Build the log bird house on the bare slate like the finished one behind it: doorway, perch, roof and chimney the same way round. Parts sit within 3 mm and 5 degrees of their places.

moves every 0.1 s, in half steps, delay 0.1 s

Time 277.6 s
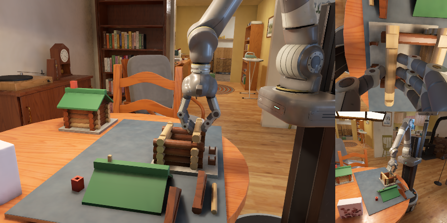C515 R524567441500600500402500519019t500478675i530519678m500519677r470519678e585421455

hold
hold
R499506499500502500500
R499512499501502501500
R499516499
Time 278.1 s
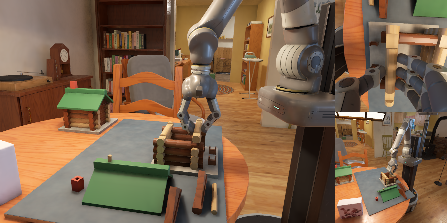C515 R524568441500600500402500519019t500478675i530519678m500519677r470519678e584421454

R500518500
R500514500
R500508500t500510497i500494498m500496499r500494498
R500504500t500503499i500498499m500499499r500498499
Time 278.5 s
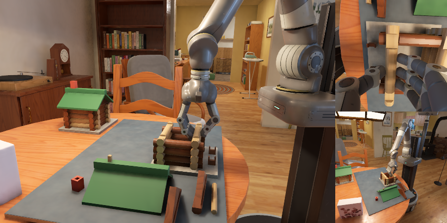C515 R523572441499600501402499520019t500478675i530519678m500519677r470519678e581423453

Rt500499500i500501500m500501500r500501500
R500502500t500498500i500502500m500502500r500502500
Rt500497500i500503500m500503500r500503500
Rt500497500i500503500m500504500r500503500
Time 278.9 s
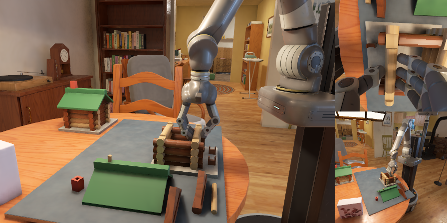C515 R523572441499600501402499520022t500476676i530520678m500521677r470521678e580423453

Ri500503500m500503500r500503500
R501498501i500504500r500503500
R501486501m500501500
R500470500m500501500
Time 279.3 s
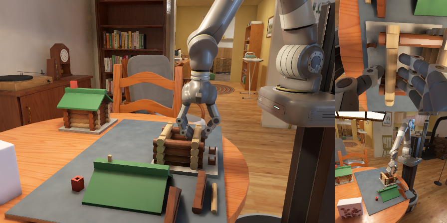C515 R524572441499600501402499520028t500473676i530524678m500524677r470524678e580423453

R499448493t500499500r500501500
R500434484
R498448462
R495476437500502500500m500501501
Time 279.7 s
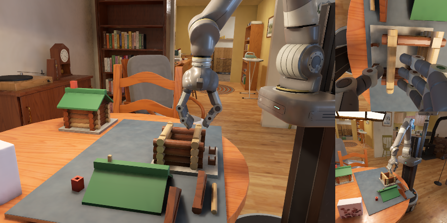C515 R524560438499600500402499520029t500472676i530526678m500525678r470525678e589420455

R494504409
R494520388501502501500
R495524379500504503500
R496526378
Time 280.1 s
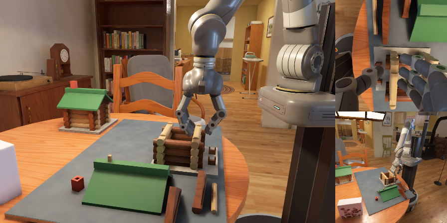C515 R522561417498600501402498522030t500472676i530526678m500526678r470525678e586421450

R495528389500502503500
R496530408500502503500
R498536440
R498540470
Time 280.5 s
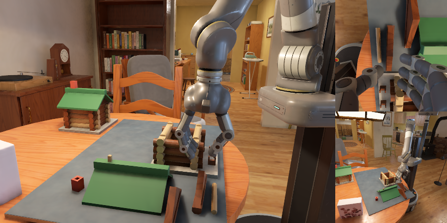C515 R522568394497600502403497524030t500472676i530526678m500526678r470525678e578427437

R498530489
R500518497
R501508501
hold
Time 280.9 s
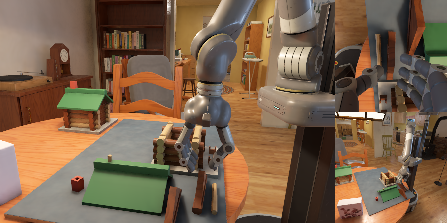C515 R521574391497600502403497524030t500472676i530526678m500526678r470525678e574430432

hold
hold
R499510501
R499524501499500501500
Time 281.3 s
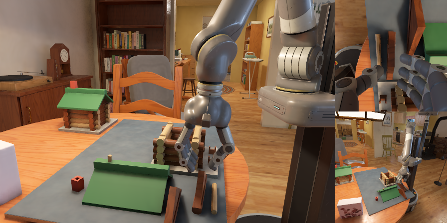C515 R521574391497600501403496524030t500472676i530526678m500526678r470525678e574430432

R499536501
R499542501
R499542501
R500536500
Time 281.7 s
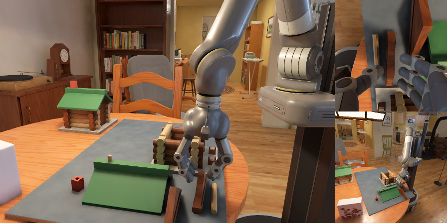C515 R521583392496600501403496524030t500472676i530526678m500526678r470525678e570434429

R500526500
R500514500
hold
hold
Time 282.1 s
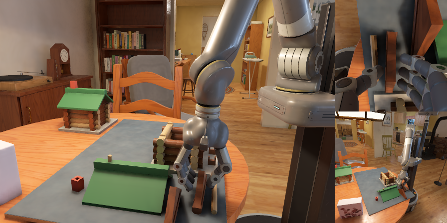C515 R521588392496600501403496524030t500472676i530526678m500526678r470525678e567437426

R500500500t500504500i500495500m500495500r500496500
Rt500512500i500488500m500487500r500488500
Ri500488500r500488500
Rt500502499i500499499m500498499r500499499
Rt500506498i500497499m500497498r500497499
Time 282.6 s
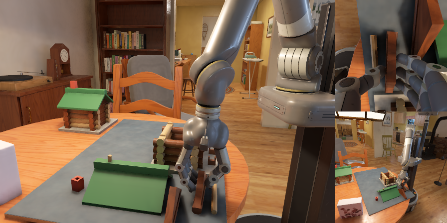C515 R521588392496600501403496524014t500480676i530517678m500517679r470517678e567437426

Rt500511496i500495498m500495498r500495498
Rt500514495i500492498m500492498r500492498
Rm500492498
Rm500492497
